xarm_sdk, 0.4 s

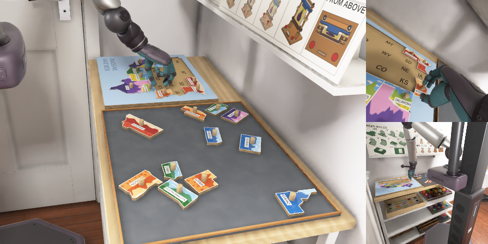R 540 110 55, 7 -2 -100, 96 -27 7, 20, tips 15 30 125, 24 65 125, 6 65 125, -10 40 66, -22 39 59. Base. Camera 165 -879 511, 37 79 -49, 92 -39 6
arm.set_servo_cartesian([539.8, 109.7, 54.8, 175.9, -0.2, 74.4])
arm.set_gripper_position(179)
arm.move_thumb(15.1, 29.6, 124.7)
arm.move_index(24.0, 64.6, 125.1)
arm.move_middle(6.1, 64.9, 125.3)
arm.move_ring(-9.7, 40.1, 65.9)
arm.move_little(-21.5, 38.6, 59.4)
base.move(0.0, 0.0, 0.0)

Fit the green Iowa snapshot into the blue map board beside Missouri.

arm.set_servo_cartesian([507.7, -1.9, 54.2, 176.1, -0.1, 74.4])
arm.set_gripper_position(181)
arm.move_thumb(15.3, 29.7, 124.7)
arm.move_index(23.9, 64.5, 124.9)
arm.move_middle(6.1, 64.3, 124.7)
arm.move_ring(-9.7, 40.1, 66.1)
arm.move_little(-21.3, 38.6, 59.5)
base.move(-0.1, -0.1, 0.0)
